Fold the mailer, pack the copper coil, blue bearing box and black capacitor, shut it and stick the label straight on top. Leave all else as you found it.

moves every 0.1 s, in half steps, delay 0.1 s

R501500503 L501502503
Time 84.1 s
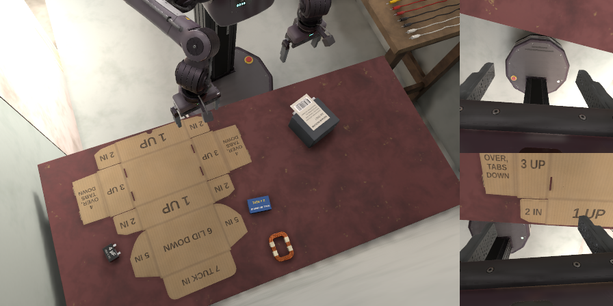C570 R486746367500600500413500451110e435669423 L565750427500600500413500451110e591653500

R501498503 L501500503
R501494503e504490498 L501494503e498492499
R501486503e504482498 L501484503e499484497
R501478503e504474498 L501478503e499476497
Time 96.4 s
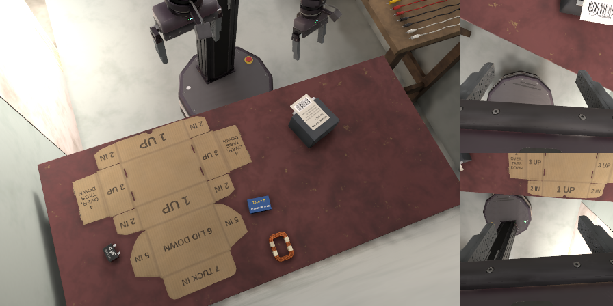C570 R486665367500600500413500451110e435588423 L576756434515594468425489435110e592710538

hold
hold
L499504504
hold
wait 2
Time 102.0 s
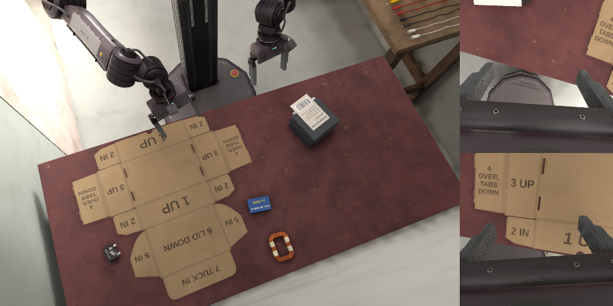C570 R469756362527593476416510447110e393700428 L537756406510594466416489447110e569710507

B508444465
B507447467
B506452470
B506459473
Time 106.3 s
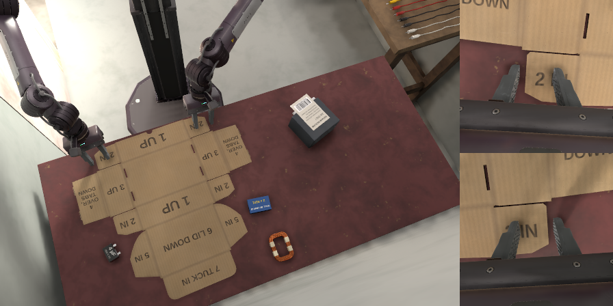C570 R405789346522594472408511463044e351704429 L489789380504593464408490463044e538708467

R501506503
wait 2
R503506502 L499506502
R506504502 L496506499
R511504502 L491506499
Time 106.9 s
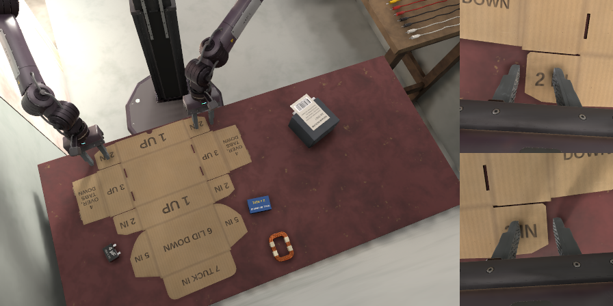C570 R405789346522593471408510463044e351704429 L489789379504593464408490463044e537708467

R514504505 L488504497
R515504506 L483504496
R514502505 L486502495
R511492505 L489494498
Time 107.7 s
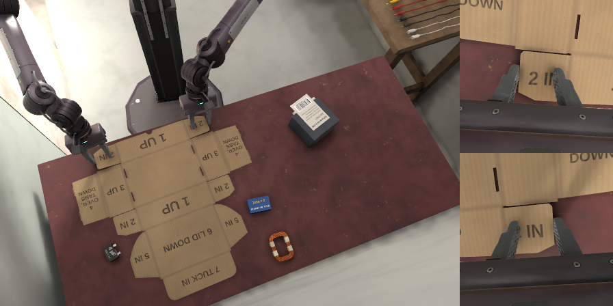C570 R407785346521593472408510463046e351704430 L486786378505594465408491462045e537709466

R528462516 L474460492
R532468517 L469464489
R529476515 L471472490
R501498503 L497496501
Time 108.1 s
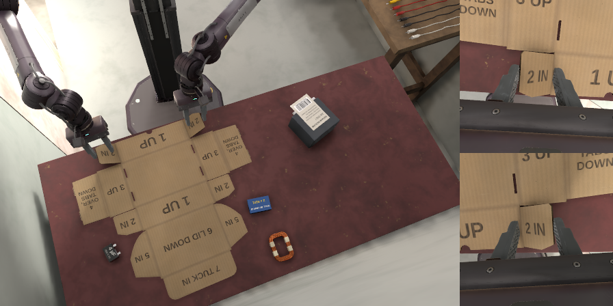C570 R411776348521593471408510463045e350704430 L482777377505594465408491462045e535710465

R472520491 L528518512
R465536488 L539536517
R471544490 L530544516
R483544496 L518546510
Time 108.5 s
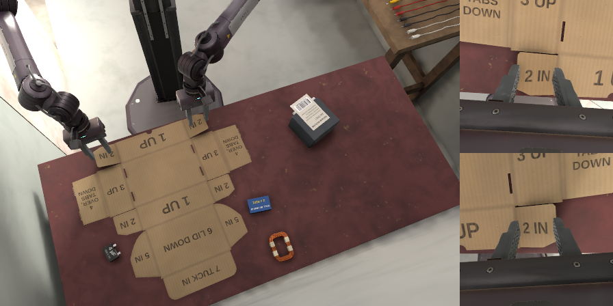C570 R408779347522593472408511463044e350703430 L485779378504594465408490463044e536709468

R499536502 L503538502
R514512507 L485512494
R527486511 L472484491
R531468514 L466466489
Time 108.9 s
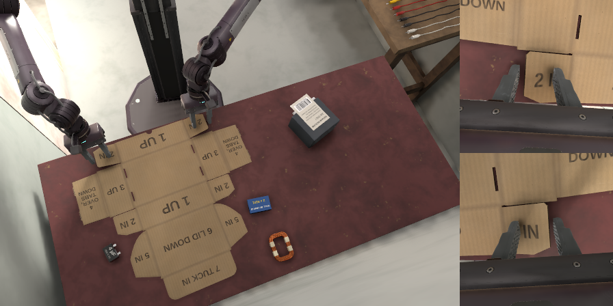C570 R407786347523593472408511463044e351704430 L486786378504593465408490463044e536709467

R538462519 L459460486
R544468520 L452464485
R545472519 L452472482
R549480521 L449482480499500502500
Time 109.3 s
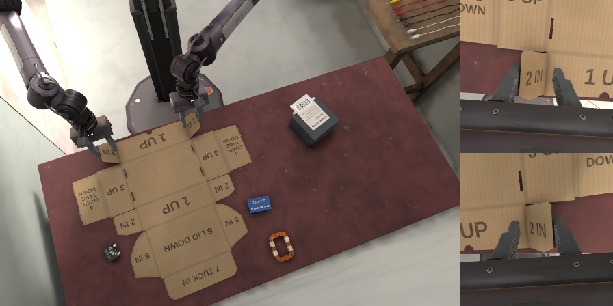C570 R414778350522593472408511463045e352705431 L478778375504593465408490462044e533711463

R550488522 L449490480497500505500
R552496523502500497500 L452496485493500517500e477508499
R554506524504500491500 L457502485488500528500
R550518522503500488500 L462512489486500534500
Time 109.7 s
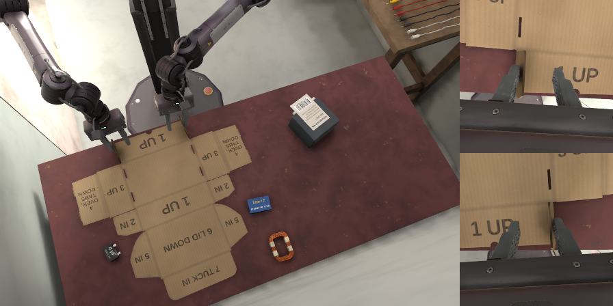C570 R425775354523593473408512463044e356707432 L467775370499593462409484463044e528713458

R544530520503500488500 L465522488486500534500
R535538516504500491500 L471532490488500528500
R525542512503500492500 L476540493490500522500
R514536507 L485536494494500513500
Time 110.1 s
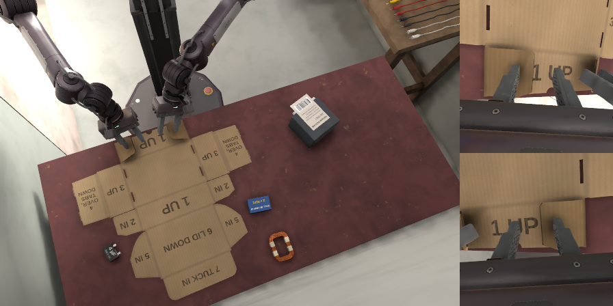C570 R435781358531592475409521463044e360709433 L459779367477586454416459465044e523714465

R507526504 L493526500
R503514502 L499512502
L501506503
hold
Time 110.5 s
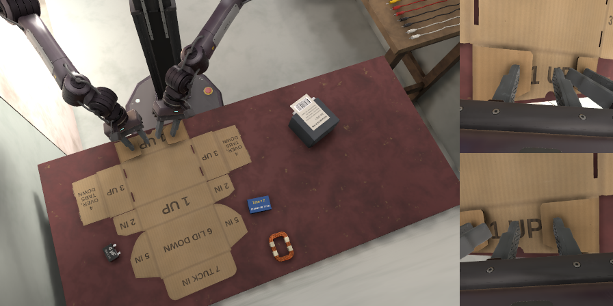C570 R437786359533591476410522464044e361710433 L457784367473583451418453467044e521715465

hold
R489460495501498503500 L514464505506502492500
R476418481498498506500e488494489 L531424504509500480500
R472412459496500507500e499496473 L550416490509500477500
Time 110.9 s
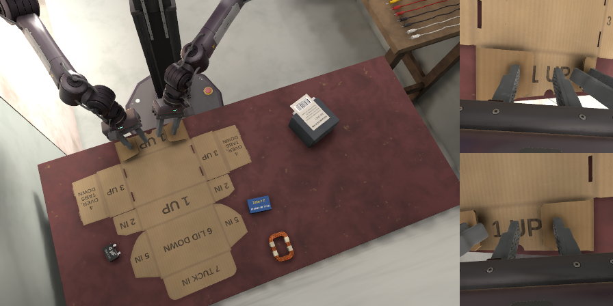C570 R435780357531592476410521463044e361710433 L459779367476585453416458466044e522714465

R473428440497500508500e516502455 L562430477510500478500
R470456419498500506500 L580460460510500478500
R469484404498500506500 L593488449507500478500
R470500398497500508500 L594502448507500478500
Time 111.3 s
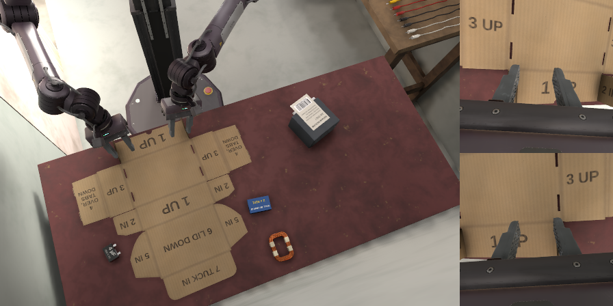C570 R429767342527593474409516463044e363709424 L474767360491591459410475464044e522715462

R473502397 L593504445508500481500
R482508398498500503500 L587510440506500487500
R490514397498500503500 L580518436503500492500
R499520398 L573522429501498496500
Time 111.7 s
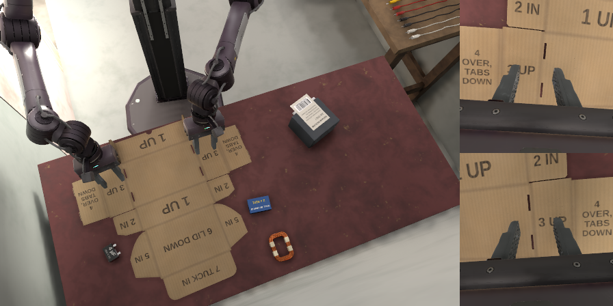C570 R424768319524593473408512462044e369706408 L494768347502593464408488463044e520715453

R506524402 L567524427
R506526412499502502500 L557524435
R507522430 L546520447
R504510462 L526510472e509486462
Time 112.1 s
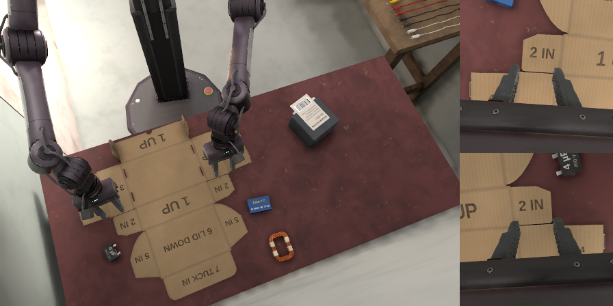C570 R425774298523594473408511463044e380698390 L507774331504594465408489462044e520713440

hold
hold
hold
hold
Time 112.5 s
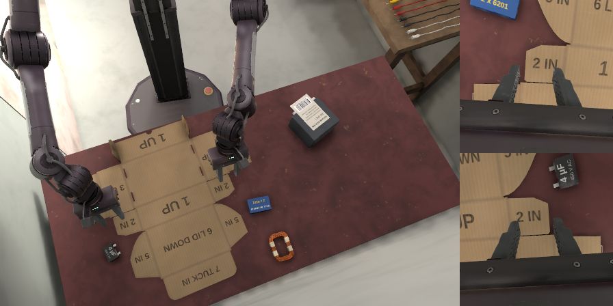C570 R425774295522593472408511463044e383694386 L509774329504593464408489462044e521711436

hold
L501502498
R501500503 L500502500
hold
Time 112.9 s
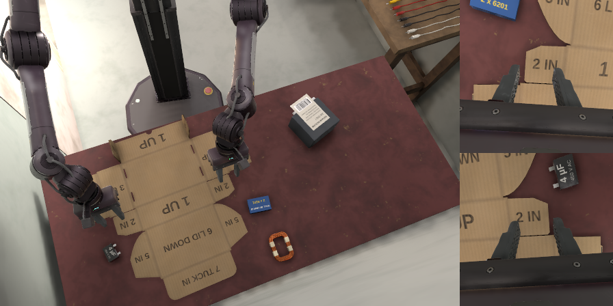C570 R425774294522593472408511463044e384694386 L510774328504593464408489462044e521711436

hold
R499524502 L500524500
R500546500 L500548500
R503554499499498502500 L500554500
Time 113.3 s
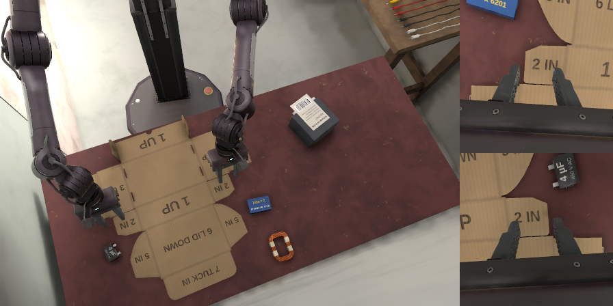C570 R425778294522594472408511463044e385694385 L509778328504593465408489462044e521711435

R504552501 L500550500
R502542504 L499544502
R501530506 L496534502
R504516508 L493518500
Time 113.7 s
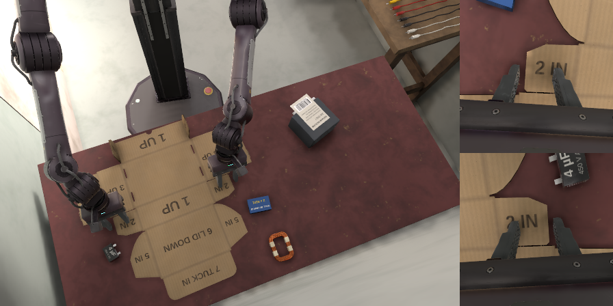C570 R426788294522593472408510462044e393690381 L509788328504593465408489462044e521710433

R508504510e509502501 L489506498
R511504512 L487504498500502500500
R512502511 L485502497
R510492510 L489494498
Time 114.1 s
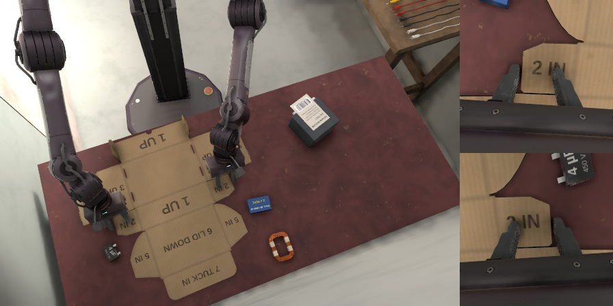C570 R427789294521593471408509462045e395690381 L508789327505593464408490463044e520710431

R509480508 L494480498
R510464510 L489466498
R515456513 L484458499
R520458516 L479456495
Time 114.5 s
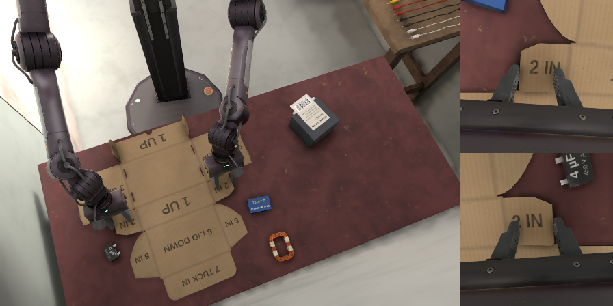C570 R428784295521594472408509462046e391694384 L507785327505593465408490463045e520710432

R526460515 L474460492
R530466516 L469466489
R529474515 L472474491
R502496504 L499494502
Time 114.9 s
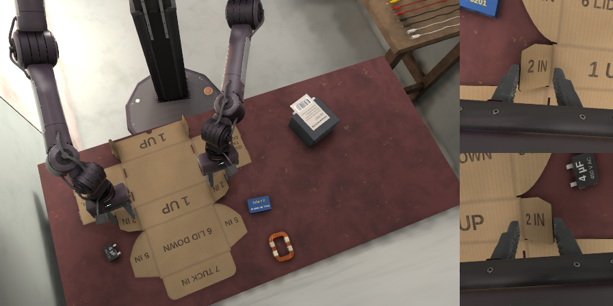C570 R433776297521594471408509462045e387697388 L502776325505593465408491463045e518710432

R472518491 L530518513
R463534487 L539536517
R470542491 L531544514
R484544499 L518546510
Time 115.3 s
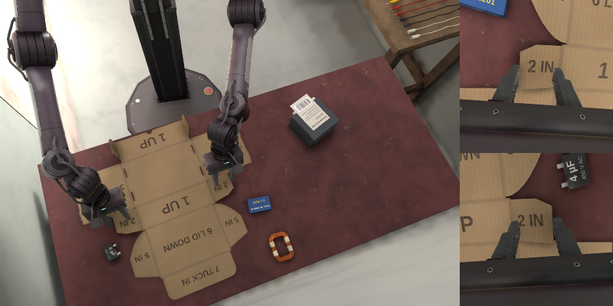C570 R428781295522594472408510462044e387695386 L507781327504593465408490463044e520711433

R497534501 L502538504
R512510508 L483510496
R526484515 L471482490
R529468517 L466464489
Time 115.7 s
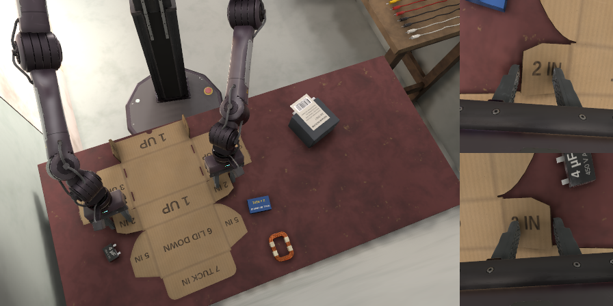C570 R429785295522593472408510462045e391693384 L506786327504593465408490463044e519710432

R536462522 L459458489
R542466524 L452466485
R544472520 L450474481
R549478521 L449480480499500502500
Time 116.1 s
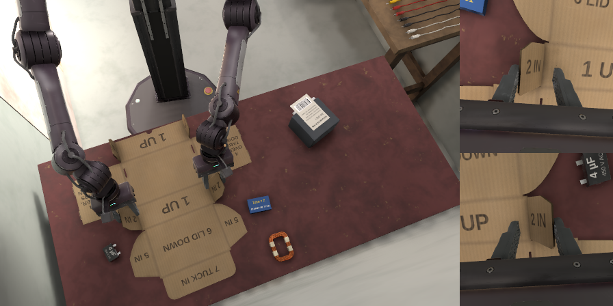C570 R436778298522593472408510462045e389697388 L498777323504593464408490463044e516710430

R550486522 L447488481498500506500e480488469
R552496526502500494500 L452496485493500517500
R551506525504500491500 L457500485488500528500
R549518524505500489500 L462512489487500533500
